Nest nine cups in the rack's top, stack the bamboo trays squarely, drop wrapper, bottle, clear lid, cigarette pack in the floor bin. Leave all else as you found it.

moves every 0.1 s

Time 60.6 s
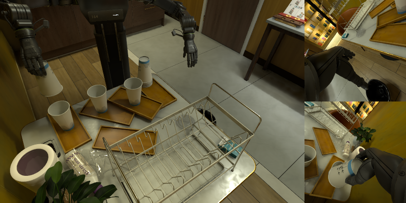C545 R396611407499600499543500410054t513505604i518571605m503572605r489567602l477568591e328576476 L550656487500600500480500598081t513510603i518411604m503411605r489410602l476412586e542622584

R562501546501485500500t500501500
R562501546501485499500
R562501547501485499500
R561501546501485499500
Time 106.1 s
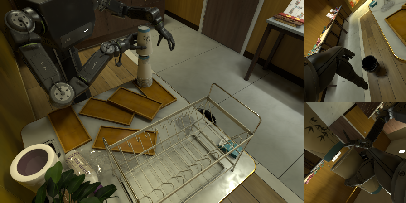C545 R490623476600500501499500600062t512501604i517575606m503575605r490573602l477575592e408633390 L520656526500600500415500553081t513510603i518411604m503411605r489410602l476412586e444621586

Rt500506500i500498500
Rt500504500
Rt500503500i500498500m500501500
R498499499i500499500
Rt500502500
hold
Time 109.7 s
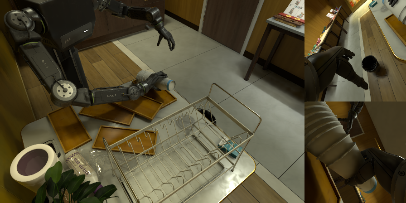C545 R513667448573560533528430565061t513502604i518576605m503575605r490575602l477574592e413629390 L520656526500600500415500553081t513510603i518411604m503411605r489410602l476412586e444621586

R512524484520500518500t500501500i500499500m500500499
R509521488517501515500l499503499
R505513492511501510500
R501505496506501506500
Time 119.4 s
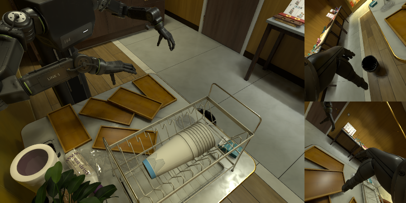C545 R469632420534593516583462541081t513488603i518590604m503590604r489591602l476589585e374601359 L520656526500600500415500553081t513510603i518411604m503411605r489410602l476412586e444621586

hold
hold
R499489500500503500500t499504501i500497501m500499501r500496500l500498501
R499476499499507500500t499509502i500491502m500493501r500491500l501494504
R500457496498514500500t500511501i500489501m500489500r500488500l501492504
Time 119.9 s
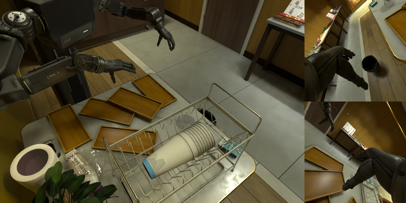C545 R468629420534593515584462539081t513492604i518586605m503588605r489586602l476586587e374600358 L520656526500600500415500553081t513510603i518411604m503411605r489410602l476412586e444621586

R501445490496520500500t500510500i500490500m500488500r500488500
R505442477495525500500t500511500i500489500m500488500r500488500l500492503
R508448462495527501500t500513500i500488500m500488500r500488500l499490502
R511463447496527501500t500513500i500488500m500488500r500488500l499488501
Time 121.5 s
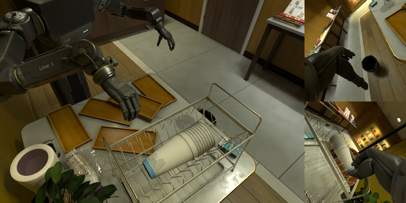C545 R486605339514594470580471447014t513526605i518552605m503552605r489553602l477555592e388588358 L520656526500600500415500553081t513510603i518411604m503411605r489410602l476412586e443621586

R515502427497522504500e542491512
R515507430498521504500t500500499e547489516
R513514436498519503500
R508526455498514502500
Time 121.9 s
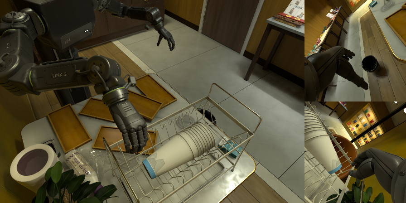C545 R491607315501594467565474428014t513526604i518553605m503552605r489553602l477555592e403585363 L520656526500600500415500553081t513510603i518411604m503411605r489410602l476412586e443622586

R503538474
R500543489
R498543495
R498537499
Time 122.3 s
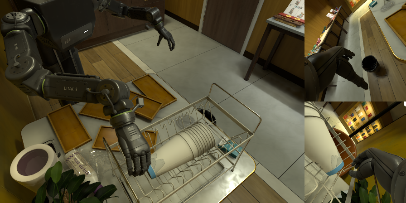C545 R492620309498594466560474425014t513526604i518553605m503552605r489553602l477555592e407590366 L520656526500600500415500553081t513510603i518411604m503411605r489410602l476412586e443622586

R499529500
R499518501
hold
hold
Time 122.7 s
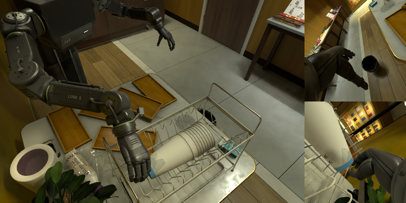C545 R492627308498594465560474425014t513526604i518553605m503552605r489553602l477555592e407594366 L520656526500600500415500553081t513510603i518411604m503411605r489410602l476412586e443622586

R498500500
hold
hold
R501499502
R504499503
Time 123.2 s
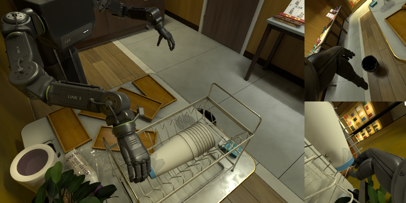C545 R492628309498594465561474425014t513526604i518553605m503552605r489553602l477555592e407594366 L520656526500600500415500553081t513510603i518411604m503411605r489410602l476412586e443622586

R505499504
R506499504
R505499504
R505499504
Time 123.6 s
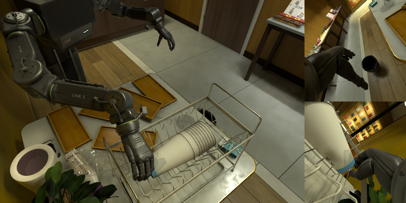C545 R495628310498594465560474425014t513526604i518553605m503552605r489553602l477555592e409594368 L520656526500600500415500553081t513510603i518411604m503411605r489410602l476412586e443622586

R504499504
hold
hold
hold
R496489498
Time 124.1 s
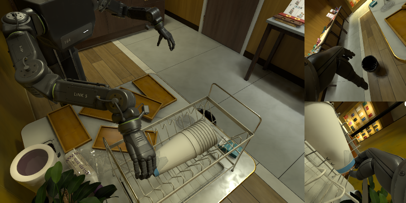C545 R496628311498594465560474425014t513526604i518553605m503552605r489553602l477555592e411593369 L520656526500600500415500553081t513510603i518411604m503411605r489410602l476412586e443622586

R495477498
R499463502500499498500
R507456510500497496500e501479498
R523461525501492492500e506486502
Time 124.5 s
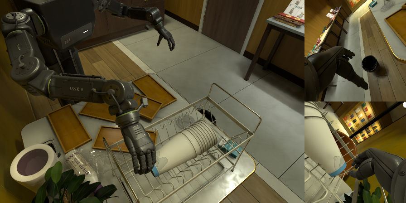C545 R496617311500594465561473426014t513526604i518553605m503552605r489553602l477555592e410589367 L520656526500600500415500553081t513510603i518411604m503411605r489410602l476412586e443622586

R537472538503488488500e509494506
R547483547505485484500e514500508
R551488550506484483500e517502511
R552489551508482483500e520503514
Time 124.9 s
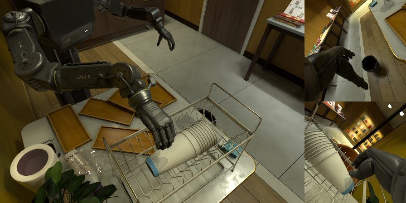C545 R511610325520594471567466434014t513526604i518553605m503552605r489553602l477555592e413588370 L520656526500600500415500553081t513510603i518411604m503411605r489410602l476412586e443622586

R552489551509482483500
R551490549511482484500
R548491546511483486500
R539493538510486489500
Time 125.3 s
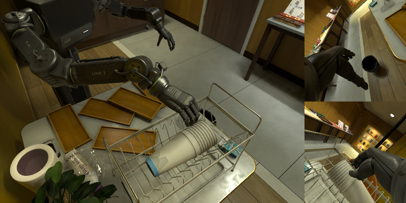C545 R530606343541591489573460445014t513526604i518553605m503552605r489553602l477555592e422588377 L520656526500600500415500553081t513510603i518411604m503411605r489410602l476412586e443622586

R529495529507490491500
R516497517505494494500
R506498507502497497500
hold
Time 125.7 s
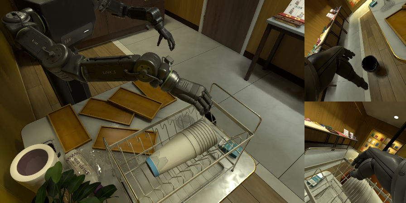C545 R539605351548588499575458449014t513526604i518553605m503552605r489553602l477555592e428588382 L520656526500600500415500553081t513510603i518411604m503411605r489410602l476412586e443622586

hold
hold
B501500500
B508502500
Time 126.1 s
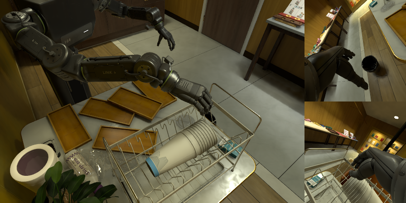C545 R539605351548587499575458449014t513526604i518553605m503552605r489553602l477555592e428588382 L520656526500600500415500553081t513510603i518411604m503411605r489410602l476412586e444622586

B520504501
B531505502
B534506502
B527505501
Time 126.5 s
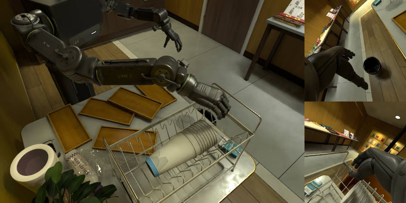C545 R552606346548588499575458449014t513526604i518553605m503552605r489553602l477555592e439588379 L533656521499600500415499552081t513510603i518411604m503411605r489410602l476412586e454622582

B513502500
hold
hold
hold
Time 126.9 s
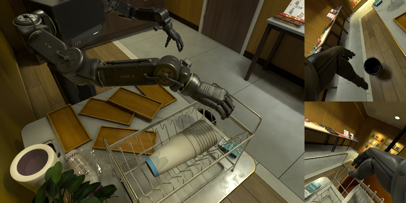C545 R551604346549587499575457449014t513526604i518553605m503552605r489553602l477555592e441588376 L532655521500600500415500552081t513510603i518411604m503411605r489410602l476412586e456622581

hold
hold
hold
hold
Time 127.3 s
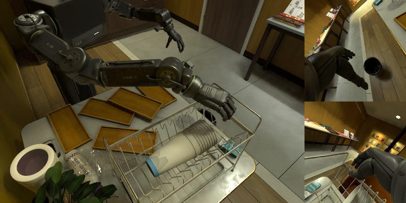C545 R553605346548588499575458449014t513526604i518553605m503552605r489553602l477555592e442588377 L534656521499600500415500552081t513510603i518411604m503411605r489410602l476412586e457622581

hold
hold
hold
hold
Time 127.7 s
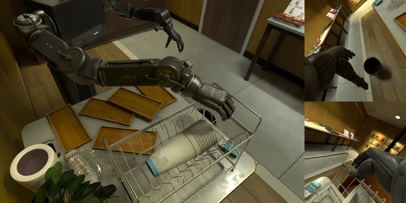C545 R553605346548588499575458449014t513526604i518553605m503552605r489553602l477555592e442588377 L533656521500600500415500552081t513510603i518411604m503411605r489410602l476412586e457622581

hold
R497509502
R497519503
R498530505500500499500
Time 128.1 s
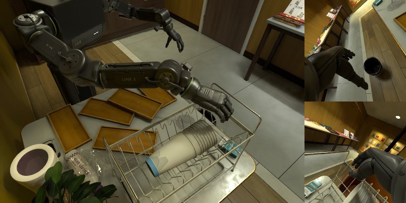C545 R553609347549587499575458449014t513526604i518553605m503552605r489553602l477555592e441590377 L533656521500600500415500552081t513510603i518411604m503411605r489410602l476412586e457622581

R498534505
R495532503
R492525499
R490514497
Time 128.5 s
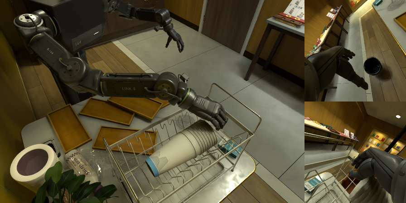C545 R552619347549587499575457449014t513526604i518553605m503552605r489553602l477555592e440596376 L533656521500600500415500552081t513510603i518411604m503411605r489410602l476412586e457622581

R490506496
R490502496
R490500495
R490499495
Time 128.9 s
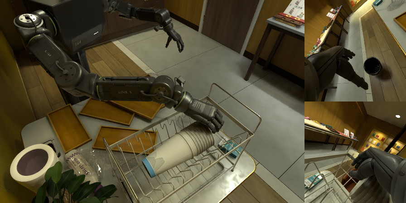C545 R549620346549587499575457449014t513526604i518553605m503552605r489553602l477555592e437598374 L533656521500600500415500552081t513510603i518411604m503411605r489410602l476412586e457622581

R490499495
hold
hold
hold
R495499497
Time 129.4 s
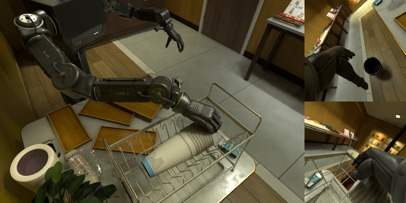C545 R547620345549587499575457450014t513526604i518553605m503552605r489553602l478555592e435599372 L533656521500600500415500552081t513510603i518411604m503411605r489410602l476412586e457622581

R492499496
R490499495l498499500
R490500495l497498500
R490500494
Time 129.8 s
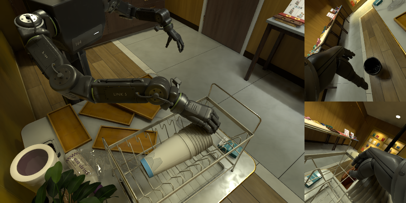C545 R546620344549587499575457450014t513526604i518553605m503552605r489553602l479557592e433599370 L533656521500600500415500552081t513510603i518411604m503411605r489410602l476412586e457622581

R489500494
R490500494l497497500
R491500495l497497500
R493500496
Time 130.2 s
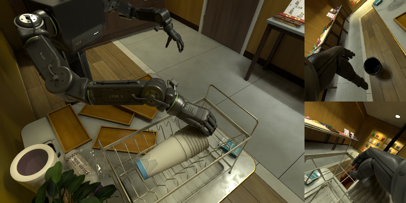C545 R543620342549587499575457450014t513526604i518553605m503552605r489553602l479556592e430600369 L533656521500600500415500552081t513510603i518411604m503411605r489410602l476412586e457622581

Rl496497500
hold
Rl496497500
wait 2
R500491501l497497499
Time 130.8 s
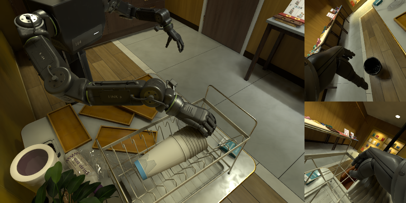C545 R543620342549587499575457450014t513526604i518553605m503552605r489553602l477555592e430600368 L533656521500600500415500552081t513510603i518411604m503411605r489410602l476412586e457622581

R504480503
R504464503
R501453503499501500500l498500500e507474499
R494452501494504504500l501502501
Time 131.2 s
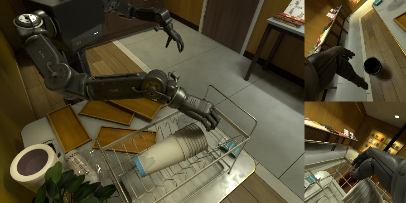C545 R544611343549587499575457449014t513526604i518553605m503552605r489553602l474552591e432595368 L533656521500600500415500552081t513510603i518411604m503411605r489410602l476412586e457622581

R487459500488509509500
R479476498481514517500l502502500
R474491497477518523500
R472501495477520528500
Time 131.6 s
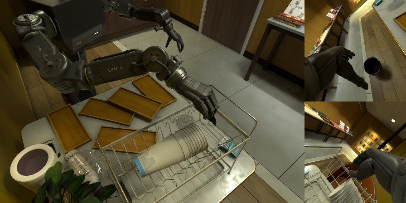C545 R538601342532592477575460447014t513526604i518553605m503552605r489553602l476555592e432587368 L533656521500600500415500552081t513510603i518411604m503411605r489410602l476412586e457622581

R472505494479520530500
R474505495485517528500
R479504496490513524500
R486503498494509516500
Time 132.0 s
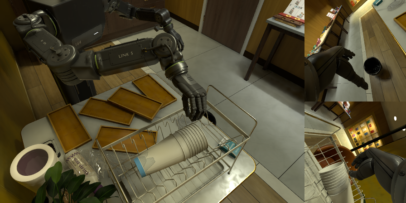C545 R528603339496589455574473439014t513526604i518553605m503552605r489553602l477555591e438583372 L533656521500600500415500552081t513510603i518411604m503411605r489410602l476412586e457622581

hold
hold
R498500500500500501500
hold
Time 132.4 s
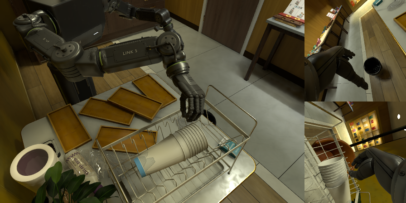C545 R527603339487587453573477436014t513526604i518553605m503552605r489553602l477555591e440582374 L533656521500600500415500552081t513510603i518411604m503411605r489410602l476412586e457622581

R498499500
B500500495
B501500482
B502501465
B503501450
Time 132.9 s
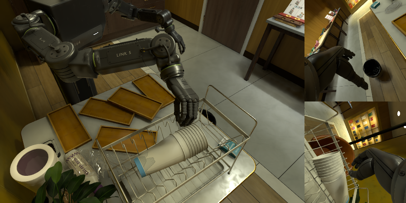C545 R519603333485587454570477433014t513526604i518553605m503552605r489553602l477555591e434582372 L535656514500600500418500557081t513510603i518411604m503411605r489410602l476412586e462622578

B504501441
R498500499 B504501440
B503501446
B502500459
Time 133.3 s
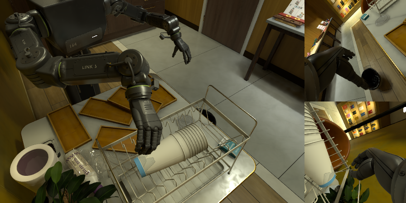C545 R493603312477588457557477421014t513526604i518553605m503552605r489553602l477555591e416582367 L541656489500600500429500570081t513510603i518411604m503411605r489410602l476412586e479622565

B502500477
hold
hold
hold
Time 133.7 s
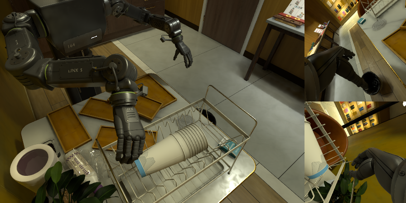C545 R487603309475588458554477419014t513526604i518553605m503552605r489553602l477555591e412582366 L541656483500600500432500573081t513510603i518411604m503411605r489410602l476412586e483622561

hold
hold
hold
hold
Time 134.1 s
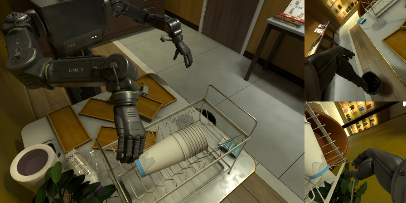C545 R487603309475587458554477419014t513526604i518553605m503552605r489553602l477555591e412582366 L541656483500600500431500573081t513510603i518411604m503411605r489410602l476412586e483622561

hold
L499499500
L498499496499500500500
L498499489497500500500
L498498479495500501500e509507489
L497497469493500501500e513510484
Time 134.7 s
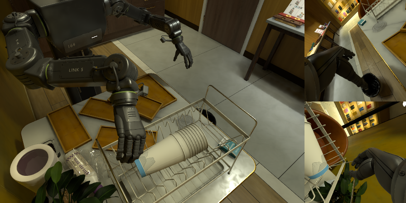C545 R487603309475587458554477419014t513526604i518553605m503552605r489553602l477555591e412582366 L541656479499600497431501573081t513510603i518411604m503411605r489410602l476412586e484623560

L497495459491500502500e517512479
L495493450490500502500
L494489443488500502500
L492484436487501501500e527510465
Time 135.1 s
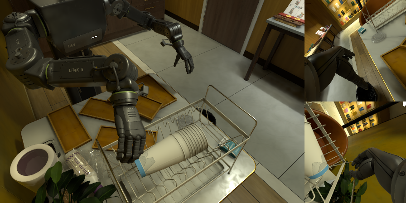C545 R487603309475587458554477419014t513526604i518553605m503552605r489553602l477555591e412582366 L540654463497599487431508572081t513510603i518411604m503411605r489410602l476412586e491627551

L490479431486502501500e530506461
L487473427487503500500e533501458
L485469426487504499500e535496455
L483465428487504498500e535490454
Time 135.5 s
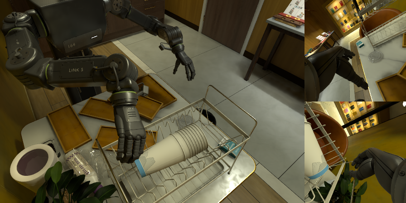C545 R487603309475587458554477419014t513526604i518553605m503552605r489553602l477555591e412582366 L536646438496596472433518572081t513510603i518411604m503410605r489410602l476412586e502628537

L482462431488504497500e535484455
L481460436489504496500e534477456
L482460443490504495500e532471459
L483460450491504494500e529466463
